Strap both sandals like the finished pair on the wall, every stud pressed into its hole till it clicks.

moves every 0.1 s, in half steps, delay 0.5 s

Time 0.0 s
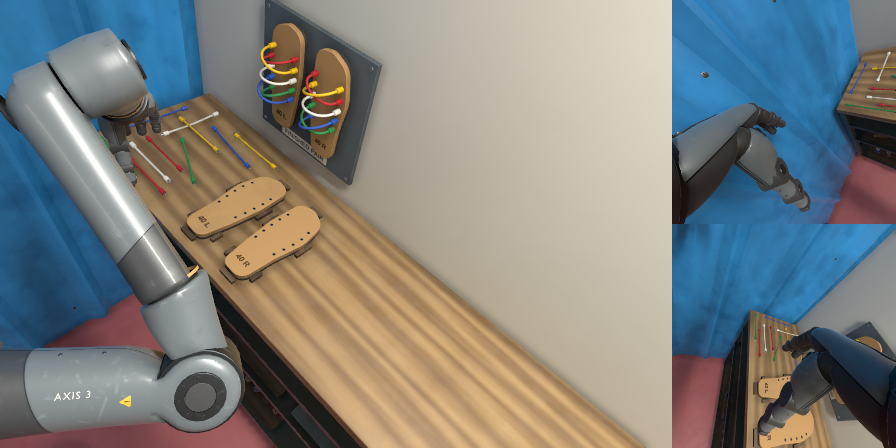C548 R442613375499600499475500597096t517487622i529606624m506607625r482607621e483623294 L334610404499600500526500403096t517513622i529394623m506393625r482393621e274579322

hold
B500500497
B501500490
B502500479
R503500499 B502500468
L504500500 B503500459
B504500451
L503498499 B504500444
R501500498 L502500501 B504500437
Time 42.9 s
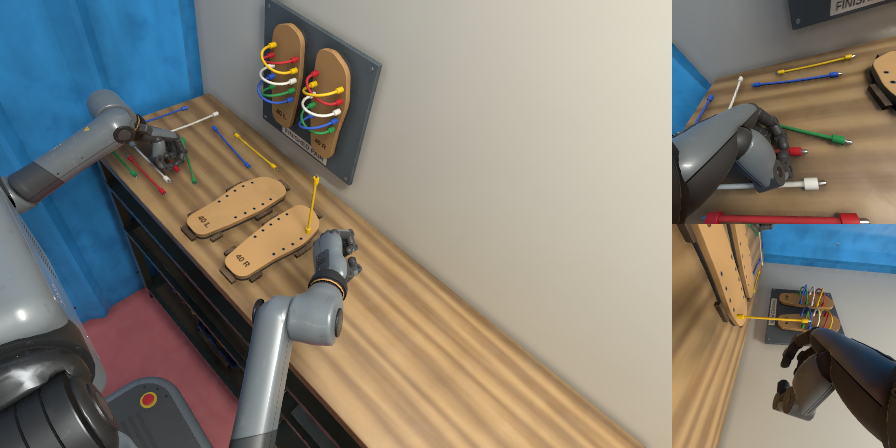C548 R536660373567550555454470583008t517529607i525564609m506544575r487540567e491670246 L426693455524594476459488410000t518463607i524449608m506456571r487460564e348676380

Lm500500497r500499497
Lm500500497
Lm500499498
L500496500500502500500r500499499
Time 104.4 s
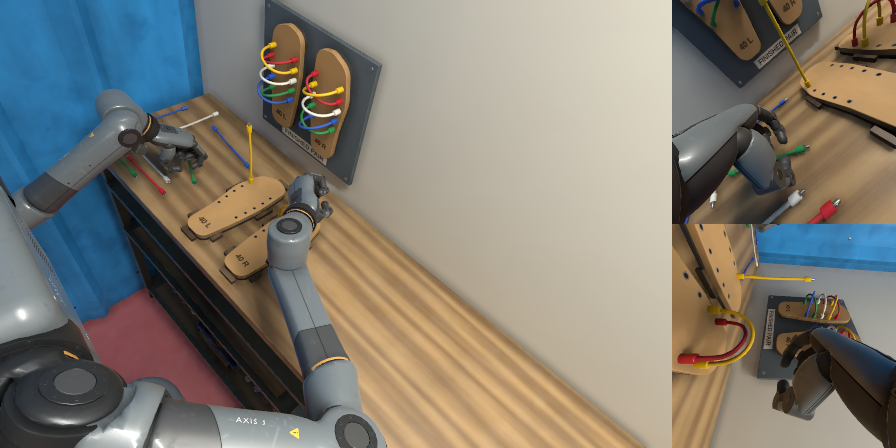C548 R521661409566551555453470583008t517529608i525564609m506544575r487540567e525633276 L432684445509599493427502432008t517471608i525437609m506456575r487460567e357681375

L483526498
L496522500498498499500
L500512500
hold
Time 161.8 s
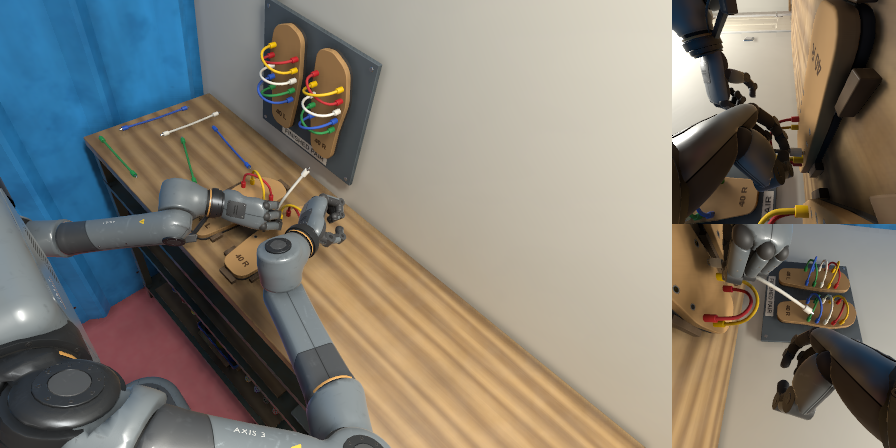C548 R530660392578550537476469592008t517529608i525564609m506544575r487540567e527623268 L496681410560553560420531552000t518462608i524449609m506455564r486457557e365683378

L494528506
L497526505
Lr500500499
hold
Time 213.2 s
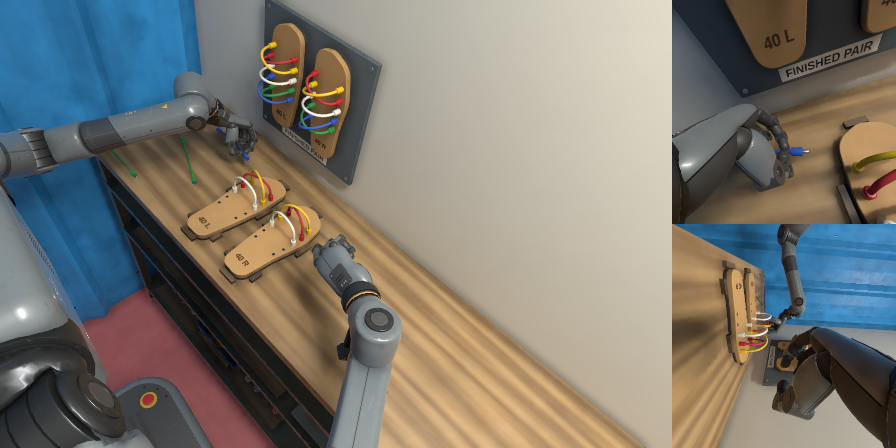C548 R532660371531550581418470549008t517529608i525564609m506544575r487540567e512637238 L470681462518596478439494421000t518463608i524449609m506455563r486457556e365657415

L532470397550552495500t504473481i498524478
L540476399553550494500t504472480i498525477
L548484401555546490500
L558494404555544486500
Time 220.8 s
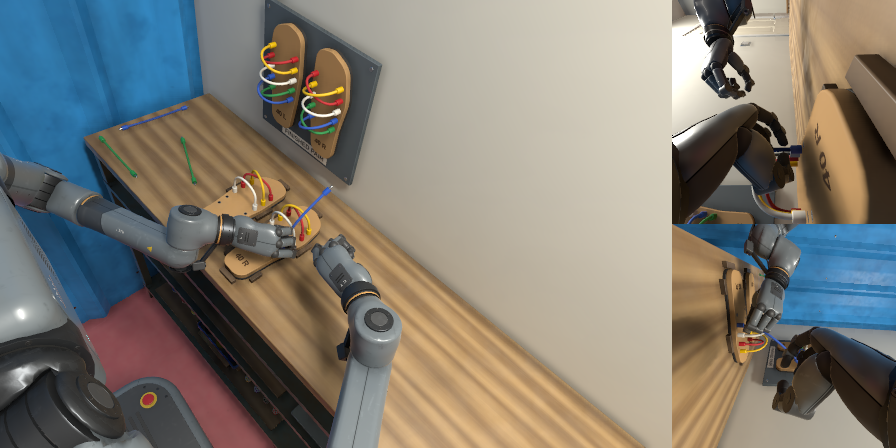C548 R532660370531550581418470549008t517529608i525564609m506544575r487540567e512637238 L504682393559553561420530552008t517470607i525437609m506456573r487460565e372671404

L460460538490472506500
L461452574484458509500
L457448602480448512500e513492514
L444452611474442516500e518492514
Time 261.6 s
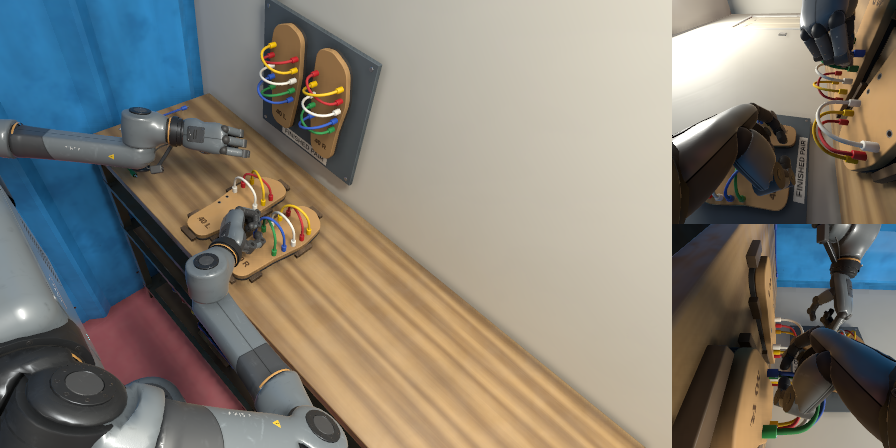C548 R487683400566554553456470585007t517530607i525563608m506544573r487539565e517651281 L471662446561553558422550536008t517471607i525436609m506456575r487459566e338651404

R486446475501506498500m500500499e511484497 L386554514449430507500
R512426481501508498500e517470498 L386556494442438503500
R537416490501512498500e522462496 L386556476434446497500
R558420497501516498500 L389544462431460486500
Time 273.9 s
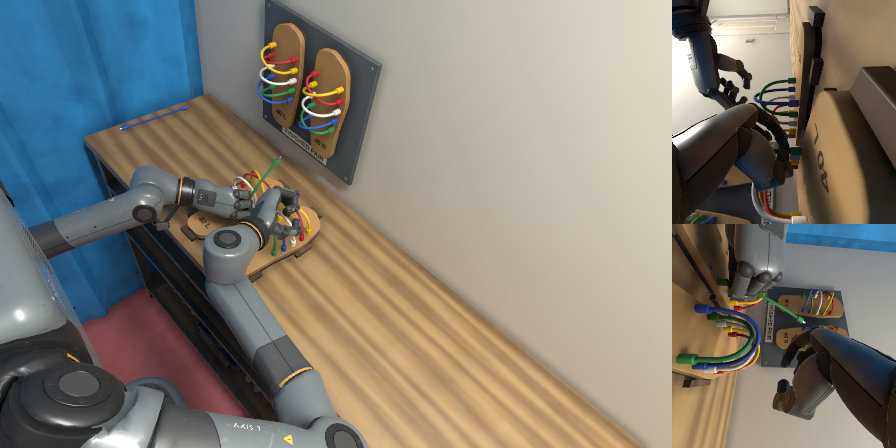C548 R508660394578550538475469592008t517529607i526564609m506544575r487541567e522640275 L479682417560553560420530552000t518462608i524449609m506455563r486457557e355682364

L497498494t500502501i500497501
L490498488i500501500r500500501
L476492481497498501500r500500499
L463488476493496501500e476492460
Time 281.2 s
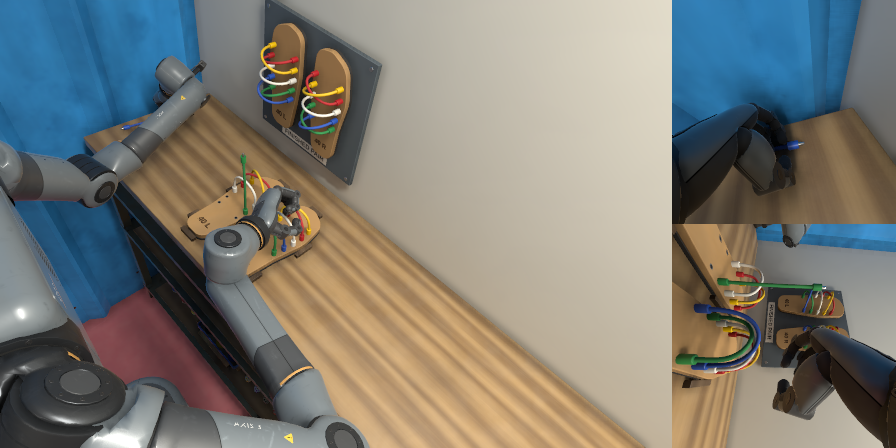C548 R508660394578550538475469592008t517529607i526564609m506544575r487541567e522640275 L417693515527594521584488447008t517471608i525436609m506456575r487460567e397666407

Lt500498500i500505500
Lt500498500i500505500
Lt500498500i500505500
Lt500497500i500505500
L498502499t500496500i500505500
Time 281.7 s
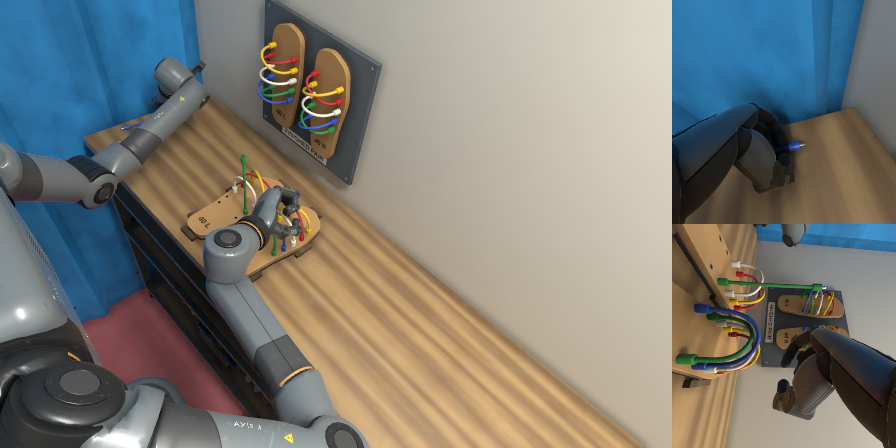C548 R508660394578550538475469592008t517529607i526564609m506544575r487541567e522640275 L417693514527594521584488447001t517466608i525441609m506456575r487460567e396667407

Lt500495499i500505499
Lt500495497i499505497
Lt502483490i499515489m500500497r500500497
Lt504474482i498523480
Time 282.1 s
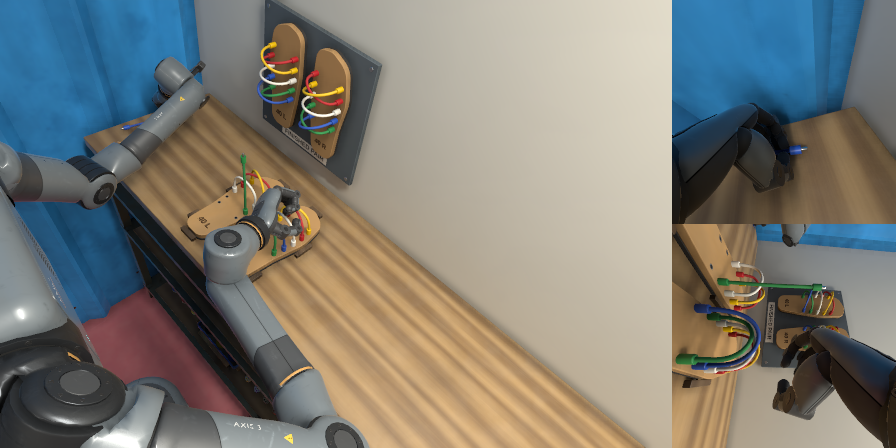C548 R508660394578550538475469592008t517529607i526564609m506544575r487541567e522640275 L417693514527594521584488447000t518465608i525446609m506456575r487460567e397667407

L500496500t505472480i498524477m500500497r500500497
L500490500i498524478m500500497r500500497
L501484503t504474482i498523480m500500497r500500497
L500480500t503477486i498520484m500500497r500500497
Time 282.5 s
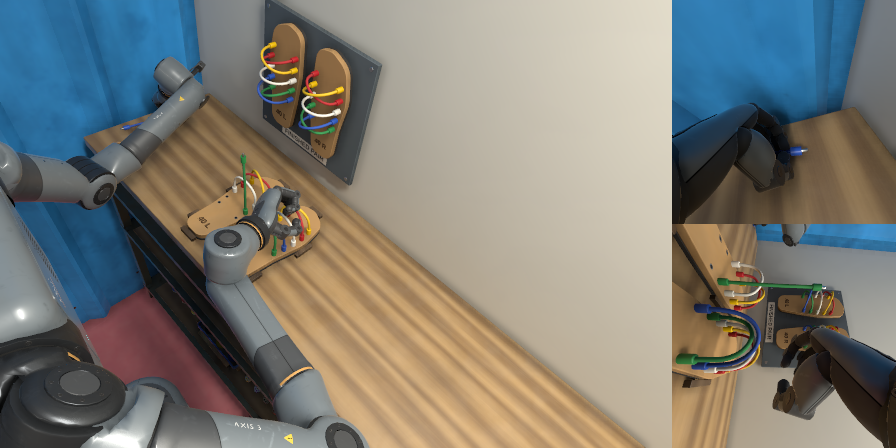C548 R508660394578550538475469592008t517529607i526564609m506544575r487541567e522640275 L417693514527594521584488447000t518463608i524449609m506456574r487460566e396667407

L500476500t503481489i499517487m500500497r500500497
L500474500t502485492i499514491m500500497
L500482500t501486492i499513491m500500497r500499497
Lm500500497
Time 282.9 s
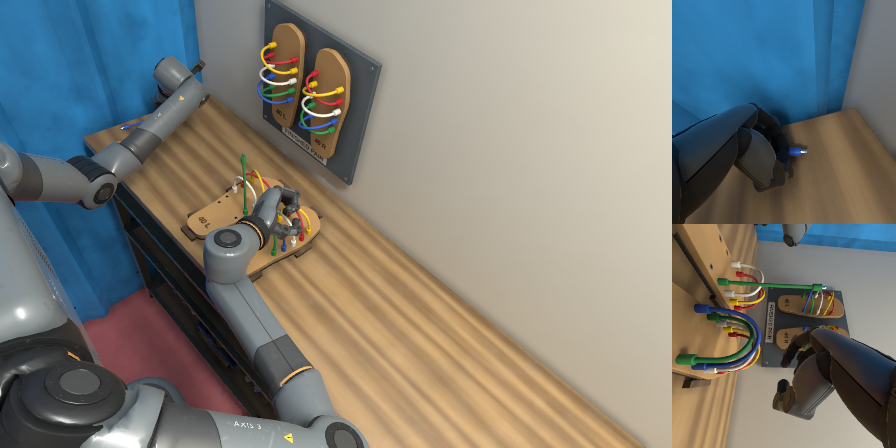C548 R508660394578550538475469592008t517529607i526564609m506544575r487541567e522640275 L416692514527594521584488447000t518463607i524449608m506456570r487460562e397666407

Lm500500497
Lm500499498r500499499
R497498501 L500498500500502500500
R482488504500494500500 L503482499501506498500r500499499
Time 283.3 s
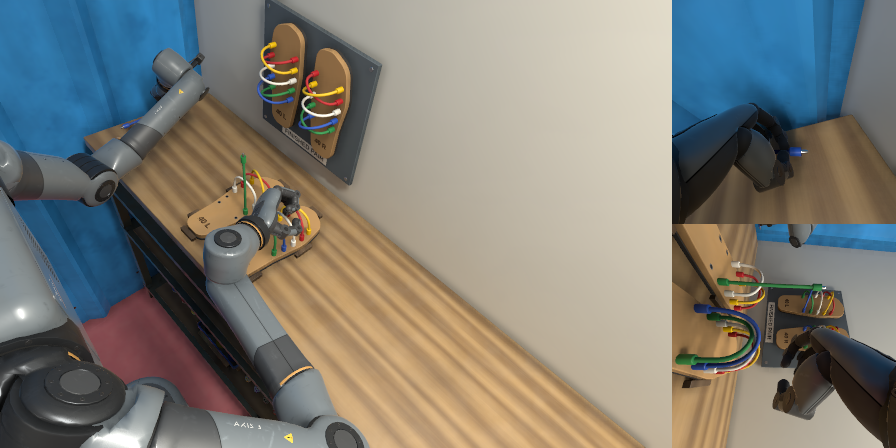C548 R508660394578550538475469592008t517529607i526564609m506544575r487541567e522640275 L417687514527594521584488447000t518463608i524449609m506456566r487460559e397665408

R463476510501486498500 L506462497500512496500
R441460518502478496500 L518436491500528491500r500499500
R425450526502472496500 L529416484500544487500
R434454526502476496500e506480532 L539410478504558484500e489496508
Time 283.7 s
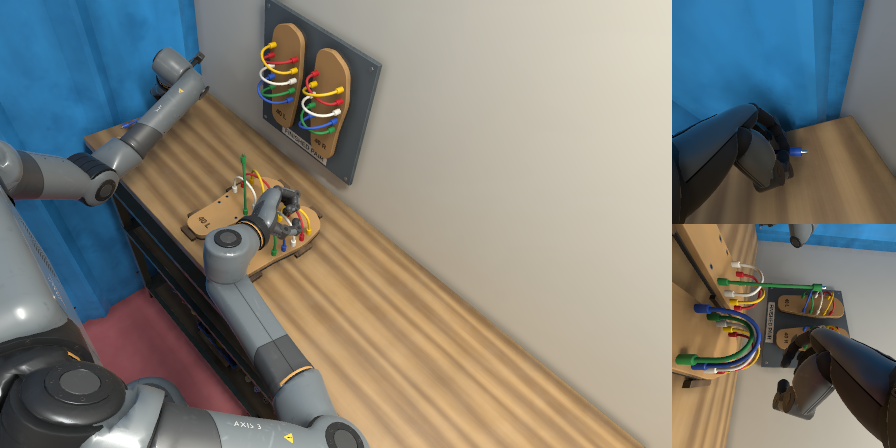C548 R508660394578550538475469592008t517529607i526564609m506544575r487541567e522640276 L417687514527594521583488446000t518463608i524449609m506455563r487458557e397665408

R457468522501482498500 L544416473507568483500t502484491i499514490
R477484513 L545424467511572488500t503481490i499516488
L545430463515572490500t503479487i499519485
L545442458520570492500t504476485i499521483
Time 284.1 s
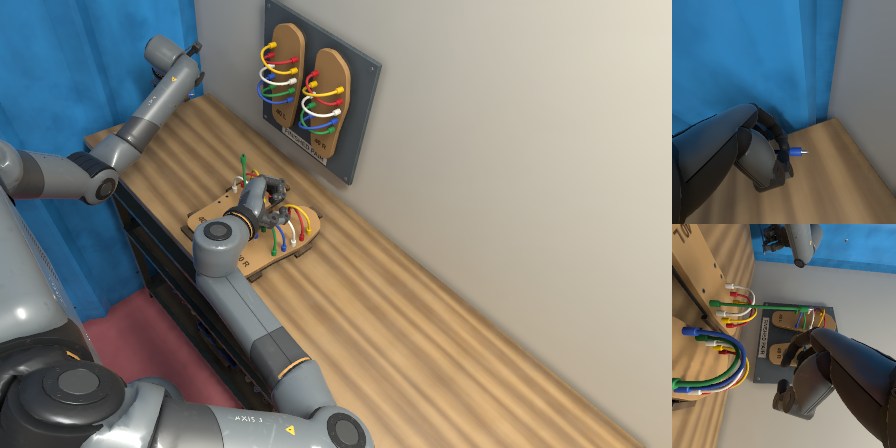C548 R496652398572548550460469586008t517529607i526564609m506544575r487541567e523638280 L421674512537592515570483430000t518463608i524449609m506455563r486457556e397665409

L543450453523570494500t504474482i498523480
L543460448527568496500t505472480i498525477
L542468445532566499500
L541480440537564499500
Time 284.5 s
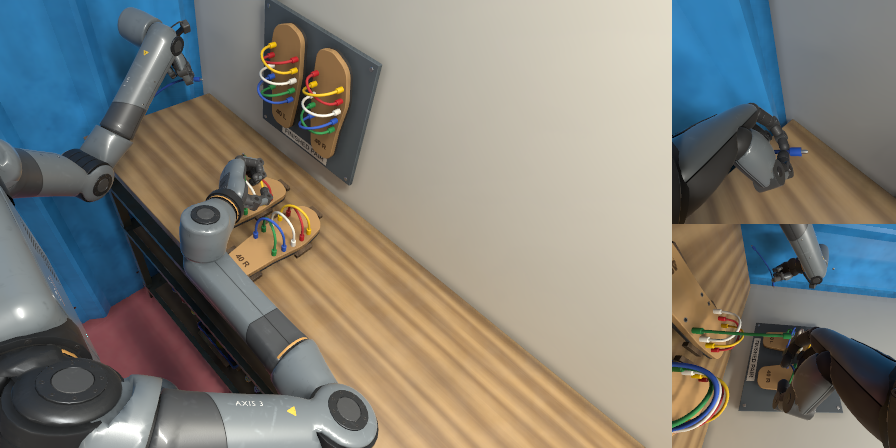C548 R489648402568548556453469583008t517529607i526564609m506544575r487541567e524636284 L431657504548588499524486404000t518463608i524449609m506455563r486457557e394664410

L540486437538562500500
L537494434542558502500
L537504429546556502500
L537510427550554504500
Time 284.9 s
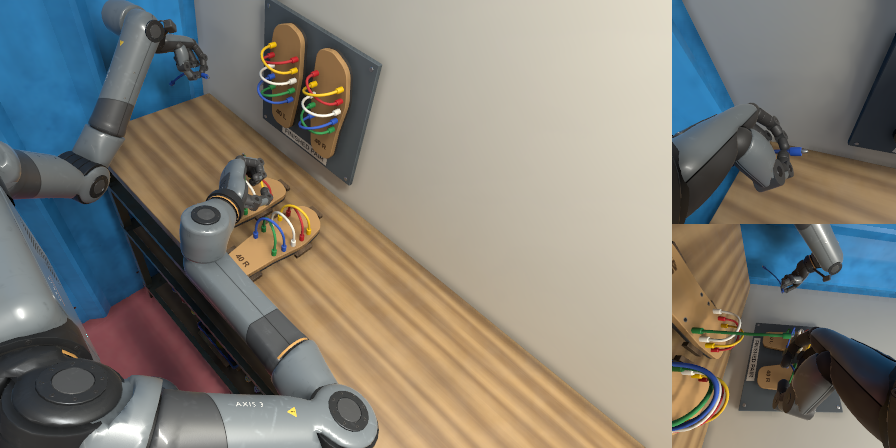C548 R489648401568547556453469583008t517529607i526564609m506544575r487541567e524636284 L440648493547588493473507404000t518462608i524449609m506455563r486457557e392666408

L536514424553550503500
L535522421554546504500
L531528419557544503500
L531534417557542503500
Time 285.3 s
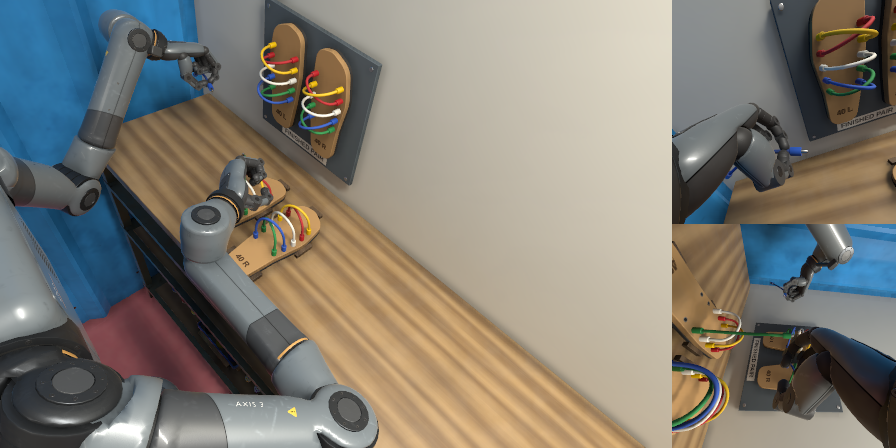C548 R489648401568548556453469583008t517529607i526564609m506544575r487541567e524636284 L449646479543590503434533432000t518462608i524449609m506455563r486457557e387672402

L530538414560540502500
L530542414563538501500
L529546411564534502500t504474482i498523480
L526550412562530503500t505472480i498525477e442508426
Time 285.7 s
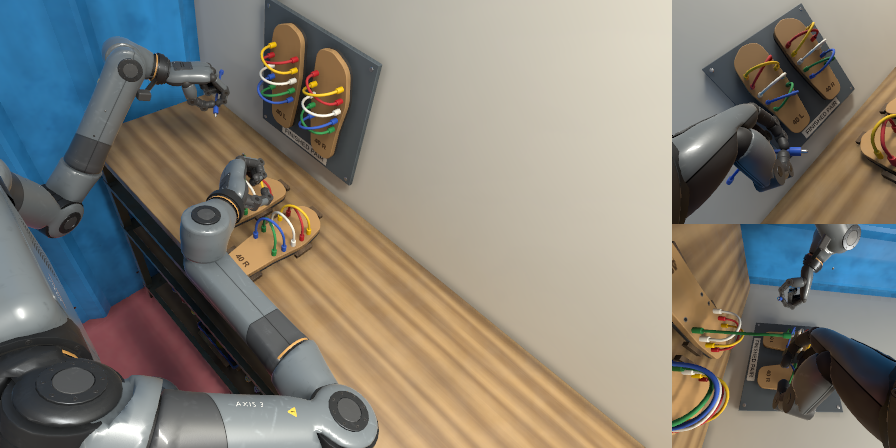C548 R490648401568548556453469583008t517529607i526564609m506544575r487541567e524636284 L456650462544586525416550478000t518462608i524449609m506455563r486457557e379679391

L522550419558526501500t504474483i498523480e445500433
L517538439545520501500t504475483r500500499e455494453
L510524460530512500500t503477485i498521483e468494474
L505514482513506500500t503479487i499519485m500499499e483496489
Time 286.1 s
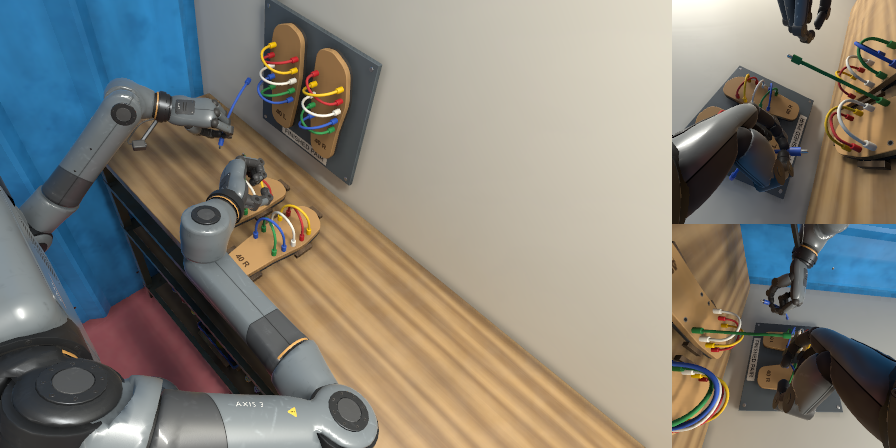C548 R489648401568548556453469583008t517529607i526564609m506544575r487541567e524636284 L463659444553569549415546526000t518462608i524449609m506455563r486457557e366683375

Lt502483491i499516489e496498500
L500500500500502500500t501486492i499513491
hold
hold
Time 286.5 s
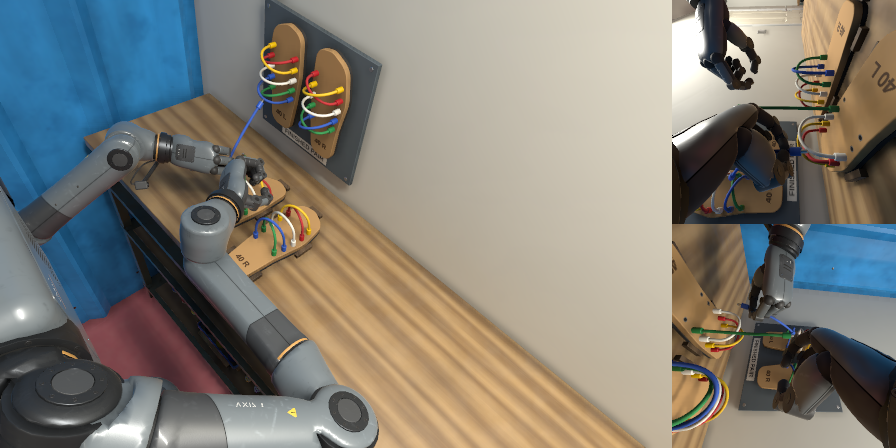C548 R489648401568547556453469583008t517529607i526564609m506544575r487541567e524636284 L467666430560550562420532552000t518462608i524449609m506455563r486457556e357683364

L500500500m500501501
hold
hold
Lr500500501
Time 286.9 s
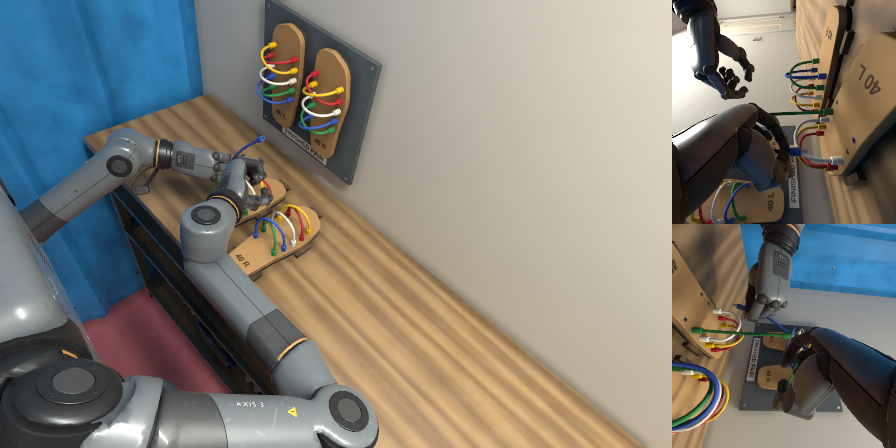C548 R489648401568547556453469583008t517529607i526564609m506544575r487541567e524636284 L468667430561549562421531553000t518463608i524449609m506454562r486457556e356682364

hold
hold
L500512500
L502526501
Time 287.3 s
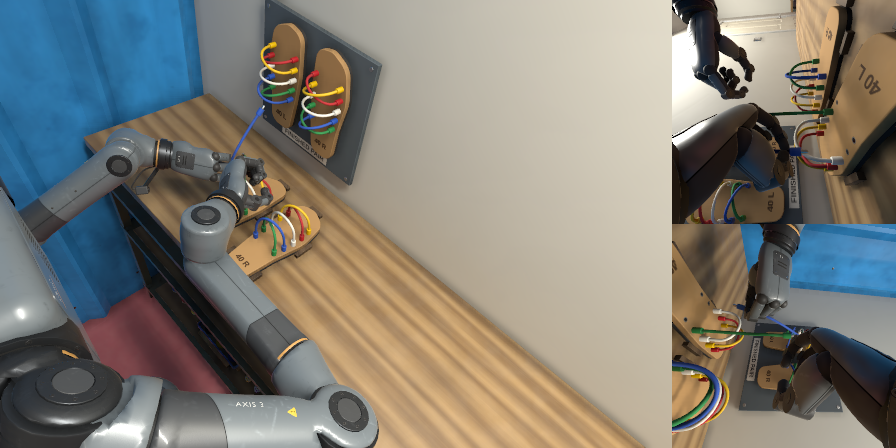C548 R489648401568547556453469583008t517529607i526564609m506544575r487541567e524636284 L468667430561549562421531553000t518463608i524449609m506455563r486457556e356682364

L501540503
L501550503
L501544503500498500500e497500485
L500528500
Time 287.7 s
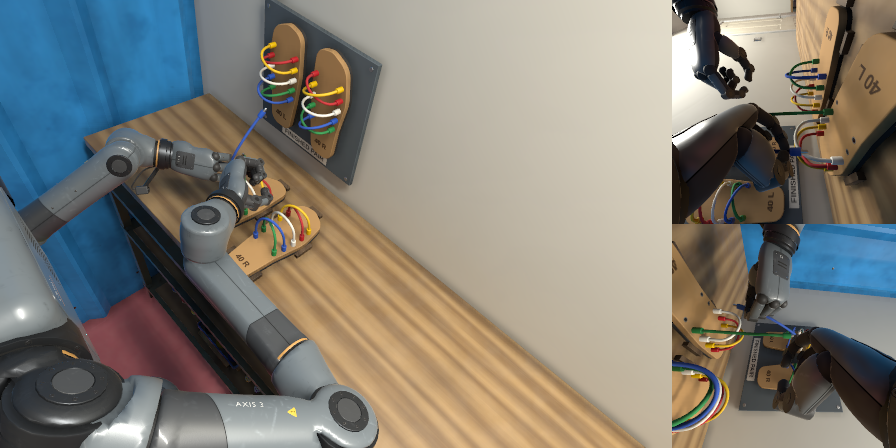C548 R489648401568547556453469583008t517529607i526564609m506544575r487541567e524636284 L468668430561549562421531553000t518463608i524449609m506455563r486457557e355682364

L501516498
L500510500
L500510500
L500508500
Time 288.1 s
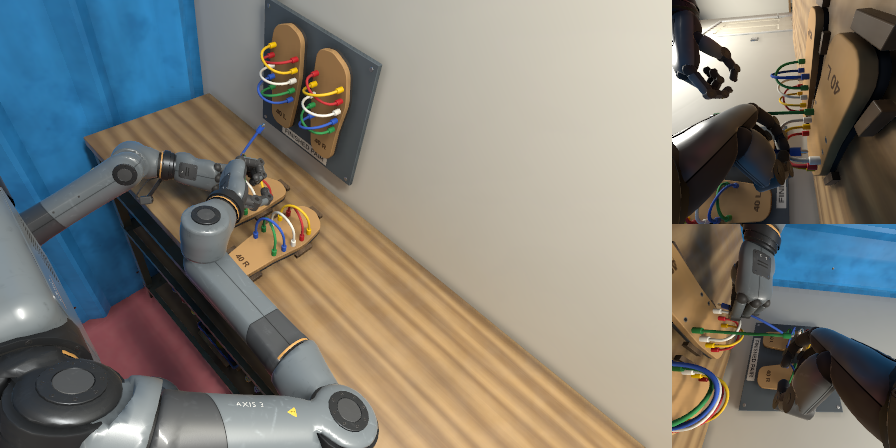C548 R489648401568547556453469583008t517529607i526564609m506544575r487541567e524636284 L468677431561549562421531553000t518463608i524449609m506455563r486457557e354682362

L500508500
L500508500
L496506498498500504500t502484491i499515489
L494506499495500504500t503481489i499518487
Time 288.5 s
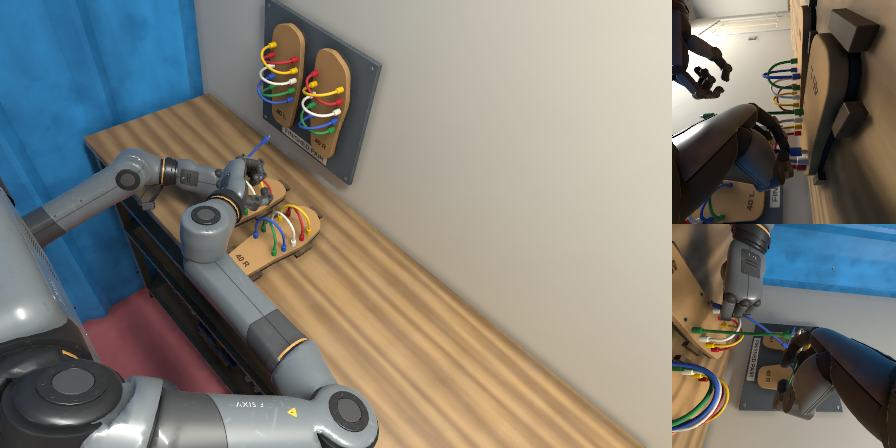C548 R489648401568547556453469583008t517529607i526564609m506544575r487541567e524636284 L468680430561549563421531553000t518463608i524449609m506455563r486457557e353682361

L491508500495500504500t503478486i498520484
L491510500494500506500t504476484i499522481
L493510501495500504500t504473482i498524479
Lt505472480i498525477
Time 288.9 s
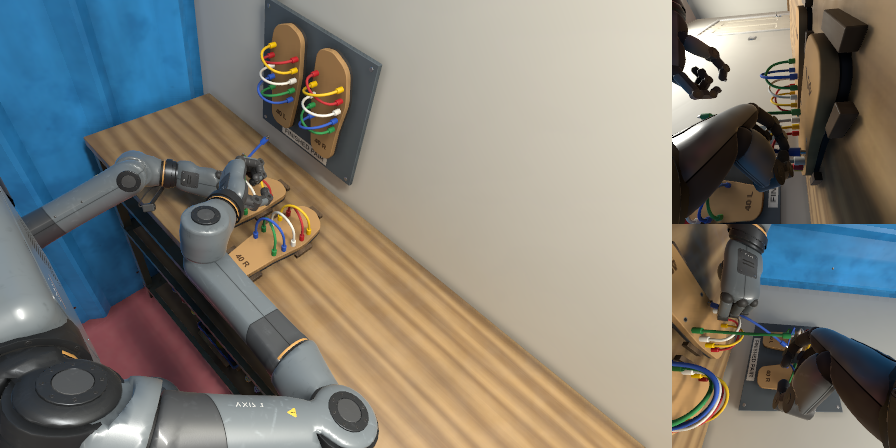C548 R489648401568547556453469583008t517529607i526564609m506544575r487541567e524636284 L468681430560550562420530553000t518463608i524449609m506455563r486457557e353681361

hold
hold
hold
hold
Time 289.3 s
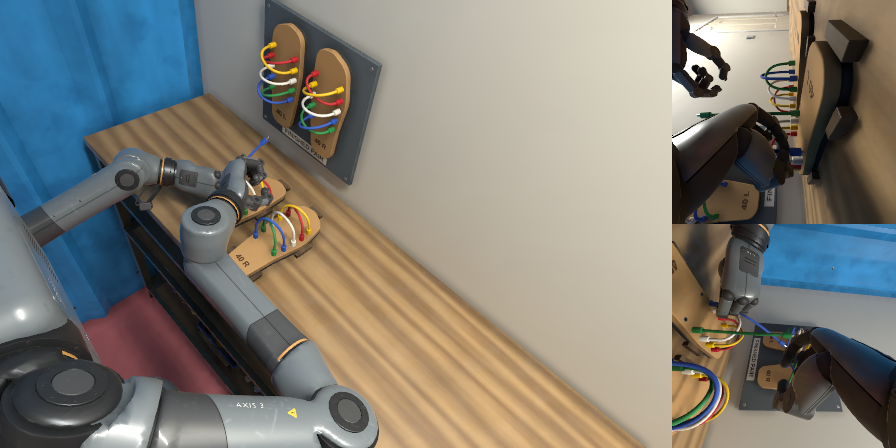C548 R490648401568547556453469583008t517529607i526564609m506544575r487541567e524636284 L467681430559553561420530552000t518462608i524449609m506455563r486457557e353681361

L495514502
L495518502
L495520502
L496520503
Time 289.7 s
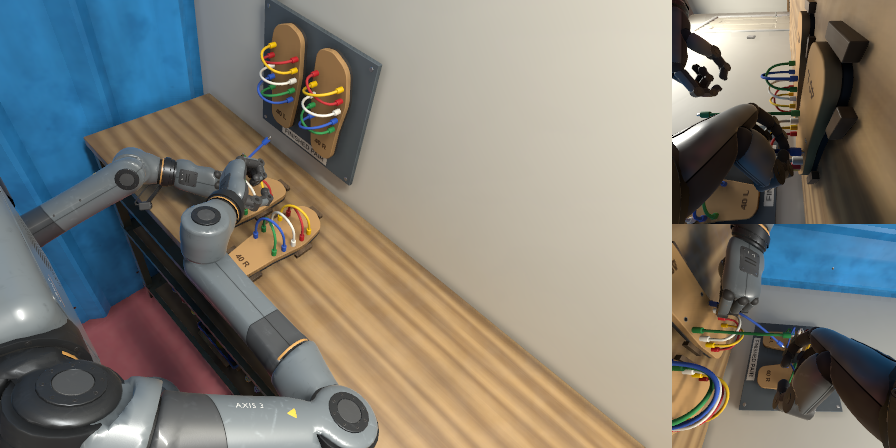C548 R490648401568547556453469583008t517529607i526564609m506544575r487541567e524636284 L467681430559553561420530552000t518462608i524449609m506455563r486457557e353681361

hold
hold
hold
hold
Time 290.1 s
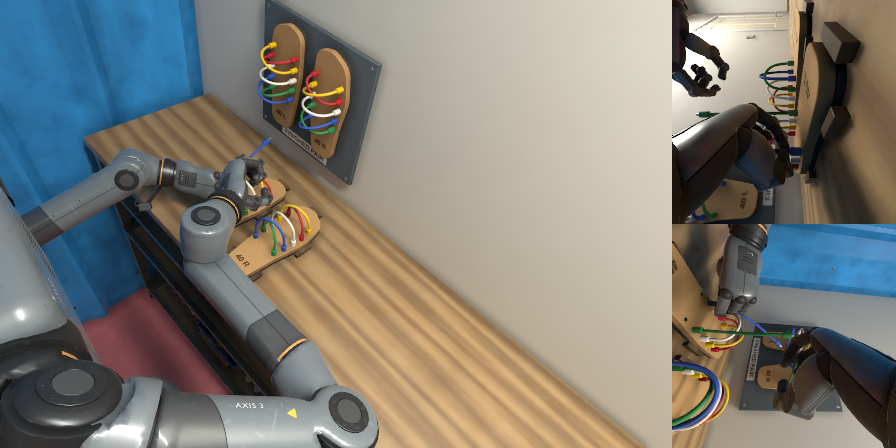C548 R489648401568547556453469583008t517529607i526564609m506544575r487541567e524636284 L466682430559553561420530552000t518462608i524449609m506455563r486457557e352681361

hold
hold
hold
hold
